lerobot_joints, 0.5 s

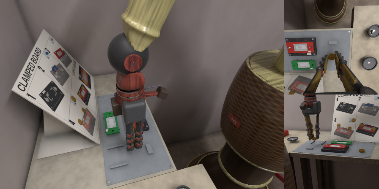R joints -4 38 8 107 0 26 0, 587 38 64, 0 0 -100, -7 100 0, 24. Torso joints 265. Camera 627 354 492, -16 -76 -63, -98 21 0
{"j1.pos": -3.8, "j2.pos": 38.4, "j3.pos": 8.0, "j4.pos": 107.0, "j5.pos": -0.1, "j6.pos": 25.9, "j7.pos": -0.2, "grip.pos": 18, "t1.pos": 265.4}

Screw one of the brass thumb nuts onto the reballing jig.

{"j1.pos": 3.9, "j2.pos": 35.3, "j3.pos": 9.7, "j4.pos": 110.2, "j5.pos": -0.9, "j6.pos": 24.6, "j7.pos": -47.2, "grip.pos": 16, "t1.pos": 265.4}
